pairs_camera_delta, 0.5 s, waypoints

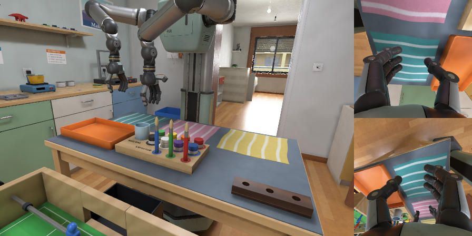R -334 -159 1034, -2 96 28, 63 -20 75, 48, tips 0 -34 145, 23 32 147, 0 32 146, -23 32 146. L -137 -82 940, -3 96 28, -45 24 -86, 48, tips 0 34 145, 23 -32 147, 0 -32 146, -23 -32 147. Base. Camera 318, 2 -96 -29

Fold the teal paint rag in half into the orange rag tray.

R: position x=+42 y=+79 z=+27 rotation rx=+0.2 ry=-11.3 rz=-3.1 grip=+1 thumb thumb_x=+0 thumb_y=+0 thumb_z=+0 index index_x=+0 index_y=+1 index_z=+1 middle middle_x=+0 middle_y=+0 middle_z=+1 ring ring_x=+0 ring_y=+1 ring_z=+1 | L: position x=+11 y=+37 z=+32 rotation rx=-0.1 ry=+0.0 rz=+0.0 grip=-1 thumb thumb_x=+0 thumb_y=+0 thumb_z=+0 index index_x=+0 index_y=+0 index_z=+0 middle middle_x=+0 middle_y=+0 middle_z=+0 ring ring_x=+0 ring_y=+0 ring_z=+0 | base forward=+0 left=+0 turn_left=+0.0
